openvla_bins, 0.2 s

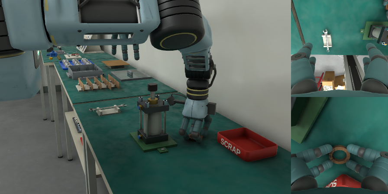R 145 129 828, 0 96 29, 48 -26 84, 25, tips 19 -20 109, 19 21 109, -19 21 109, -19 -22 109. L -67 -142 924, 1 96 30, 37 27 -89, 112, tips 18 66 131, 19 -66 131, -19 -66 131, -19 66 131. Base. Camera 359, -1 -96 -29

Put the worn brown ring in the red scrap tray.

128 128 128 128 128 128 49 128 128 127 128 126 127 128 127 126 128 128 127 128 128 128 128 128 128 255 128 128 128 128 128 128 128 128 128 128 128 128 128 128 128
